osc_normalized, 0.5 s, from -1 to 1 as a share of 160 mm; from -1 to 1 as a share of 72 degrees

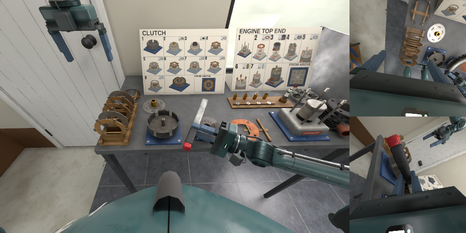R 395 -77 79, 43 90 6, 16 -14 98, 17. L 535 243 266, 0 0 -100, 0 -100 0, 110. Base. Camera 110 -2 434, 70 -2 -72, -3 -100 0

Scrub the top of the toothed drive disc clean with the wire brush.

[-0.237, -0.216, -0.007, 0.000, 0.000, 0.000, 1.00, 0.000, 0.000, 0.000, 0.000, 0.000, 0.000, -1.00, 0.000, 0.000, 0.000]
